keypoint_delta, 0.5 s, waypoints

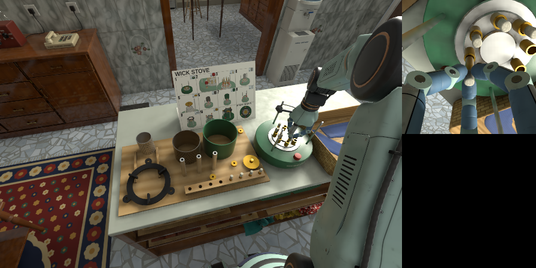R 378 566 474, 0 100 -1, 74 0 67, 7, tips 0 -11 146, 10 6 146, -10 6 146. Base. Head -12 50. Camera 1534, 0 77 64, 100 0 0

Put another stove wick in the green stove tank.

R500513500505500505495500496t500507496i490494494m510493494
